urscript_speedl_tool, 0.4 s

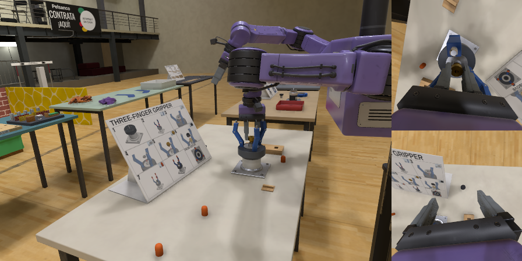R 86 118 1178, -48 87 16, 22 -5 97, 94. L 198 322 970, 1 100 0, -99 1 14, 28. Base. Camera 1242, -2 28 96, 100 5 0

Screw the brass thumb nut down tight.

speedl(in_tool([0.000, 0.000, 0.000, 0.00, 0.00, 0.00]), a=5) # right
rq_move(0) # right
speedl(in_tool([0.000, 0.001, 0.000, 0.00, 0.01, 2.02]), a=5) # left
rq_move(255) # left
set_base([0.000, 0.000, 0.000])
